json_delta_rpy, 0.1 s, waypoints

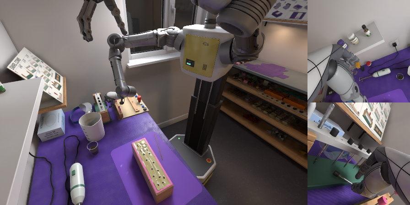R 571 -422 44, 20 -36 -91, 51 -75 41, 4, tips 16 36 134, 17 65 135, 7 47 80, -11 44 71. L 676 -5 606, 0 0 -100, -100 0 0, 104, tips 9 10 133, 25 -112 135, 6 -113 135, -11 -113 131. Base. Camera 893 461 687, -54 -61 -58, -74 67 -1

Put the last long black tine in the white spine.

{"right": {"position": {"x": 3.6, "y": 5.4, "z": -1.8}, "rotation": {"roll": -2.5, "pitch": -0.8, "yaw": 0.1}, "grip": 0.04, "thumb": {"thumb_x": 0.4, "thumb_y": -0.4, "thumb_z": 0.1}, "index": {"index_x": 0.0, "index_y": 0.0, "index_z": 0.2}, "middle": {"middle_x": 0.0, "middle_y": -0.1, "middle_z": 0.0}, "ring": {"ring_x": 0.0, "ring_y": 0.0, "ring_z": -0.8}}, "left": {"position": {"x": -1.3, "y": -0.8, "z": 0.4}, "rotation": {"roll": 0.0, "pitch": -0.1, "yaw": 0.0}}, "base": {"forward": 0.2, "left": 0.3, "turn_left": 0.0}}
